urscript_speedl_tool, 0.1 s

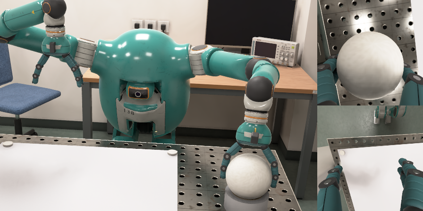R -312 410 1329, 0 100 -1, 100 0 -7, 126, tips 0 -75 146, 12 74 147, -12 74 147. L 258 559 1001, -7 96 -26, -97 0 26, 113, tips 0 66 146, 12 -65 147, -12 -63 147. Camera 649, 1 34 94, 100 -4 0

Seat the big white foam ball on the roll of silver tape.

speedl(in_tool([0.000, 0.000, 0.000, 0.00, 0.00, 0.00]), a=5) # right
rq_move(0) # right
set_thumb([0.000, 0.000, 0.000]) # right
set_index([0.000, 0.000, 0.000]) # right
set_middle([0.000, 0.000, 0.000]) # right
speedl(in_tool([0.009, 0.000, -0.022, 0.00, 0.00, 0.00]), a=5) # left
rq_move(58) # left
set_thumb([0.000, 0.000, 0.000]) # left
set_index([0.000, 0.000, 0.000]) # left
set_middle([0.000, 0.000, 0.000]) # left
